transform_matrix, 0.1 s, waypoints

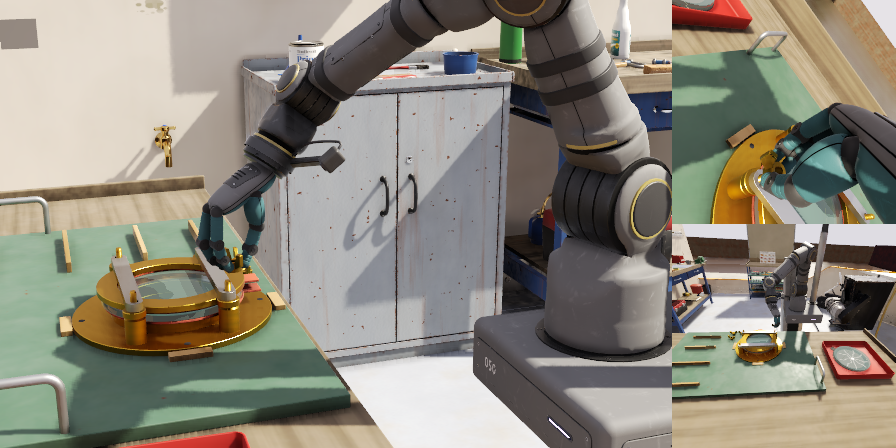R 443 -191 112, 2 1 -100, 98 20 2, 9, tips 13 28 104, 18 49 105, 3 51 105. Base. Camera 645 873 476, -28 -92 -29, -95 30 -1
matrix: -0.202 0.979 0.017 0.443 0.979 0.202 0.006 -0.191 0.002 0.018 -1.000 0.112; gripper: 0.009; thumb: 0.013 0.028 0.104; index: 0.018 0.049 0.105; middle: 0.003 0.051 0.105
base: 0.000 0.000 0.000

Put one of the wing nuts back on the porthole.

matrix: -0.227 0.974 0.026 0.450 0.974 0.227 0.007 -0.194 0.001 0.027 -1.000 0.107; gripper: 0.000; thumb: 0.015 0.042 0.099; index: 0.017 0.040 0.101; middle: 0.004 0.045 0.103
base: 0.000 0.001 0.000
